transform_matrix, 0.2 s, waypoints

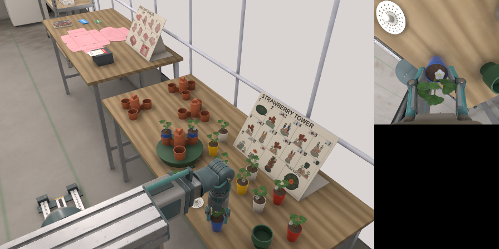R 98 -473 765, 0 0 -100, -66 -75 0, 48. Base. Camera -490 -14 1729, 70 -40 -59, -51 -86 -2
matrix: 0.751 -0.660 0.001 0.098 -0.660 -0.751 0.001 -0.473 0.000 -0.002 -1.000 0.765; gripper: 0.048
base: 0.000 0.000 0.000

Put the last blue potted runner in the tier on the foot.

matrix: 0.750 -0.661 0.000 0.107 -0.661 -0.750 0.000 -0.476 0.000 0.000 -1.000 0.778; gripper: 0.046
